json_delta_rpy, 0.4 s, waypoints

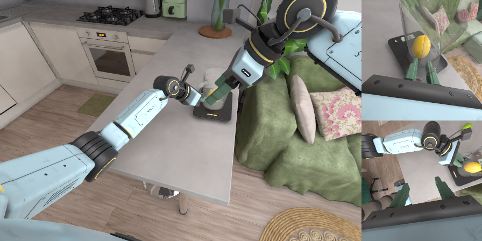R 444 32 289, 7 51 -86, 99 -14 0, 67. L 658 87 92, 63 -52 -58, -63 -77 1, 22. Camera 98 21 533, 66 19 -72, 28 -96 0

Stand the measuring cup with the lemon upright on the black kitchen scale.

{"right": {"position": {"x": -4.0, "y": -0.4, "z": -1.1}, "rotation": {"roll": 0.6, "pitch": 0.1, "yaw": 0.2}}, "left": {"position": {"x": 1.4, "y": 0.3, "z": -5.5}, "rotation": {"roll": -0.4, "pitch": -0.5, "yaw": 0.5}, "grip": 0.00}}
